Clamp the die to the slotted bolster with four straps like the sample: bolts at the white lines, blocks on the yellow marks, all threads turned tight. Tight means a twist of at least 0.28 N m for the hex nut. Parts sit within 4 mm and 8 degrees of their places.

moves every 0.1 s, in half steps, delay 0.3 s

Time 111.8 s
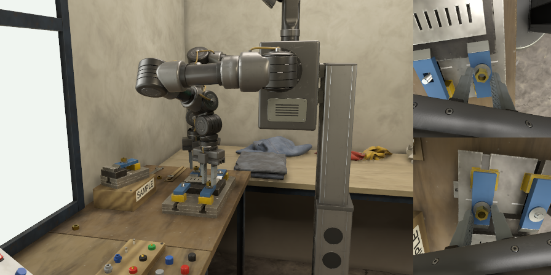C511 R490611631500600500595499530030e494502678 L504611581500600500593500462030e462513548

R500500500500484500500 L500500500
hold
R500500500500508500500 L500500498500508500500
R500500500500550500500 L500500498500550500500
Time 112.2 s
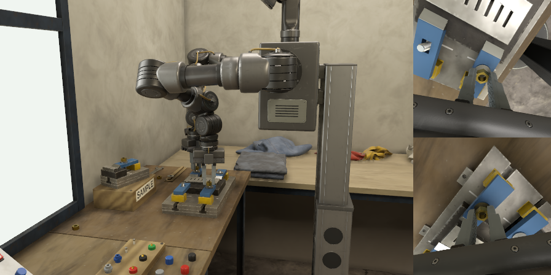C511 R490611631500600500576500565018e494503679 L504611582500600500600500501018e462514548

R502500500500594500500 L500500500500596500500e500494500
R502500500500614500500 L500500500500616500500
R500500500500618500500 L500502500500618500500
R500500500502622500500e502512506 L502502500500620500500e502490508
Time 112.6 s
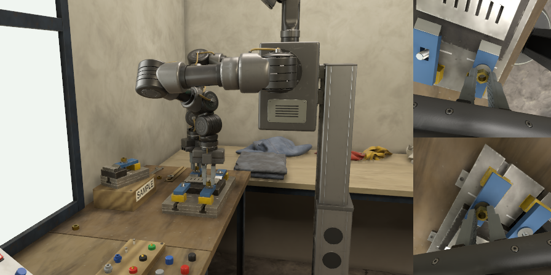C511 R490611631500600500594500533018e495505680 L504611581500600500594500465018e462513548

R500500500502620500500 L500500500500618502500
R500500500500618500500 L500500500500620500500
R500500500500618500500 L500500500500620500500
R500500500500620500500 L500500500500620502500
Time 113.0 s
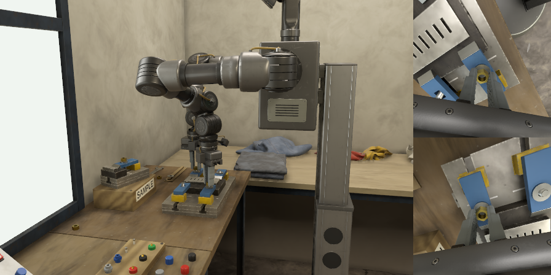C511 R490611631500600500585500447018e495508682 L504611581500600500532500405018e462511549

R502500500500620500500e502514504 L500500500500620502500e504492510
R502500500502620500500 L500500500500620500500
R500500500502618500500 L500500500500620500500
R500500498500620500500 L500502500502620500500e500492504
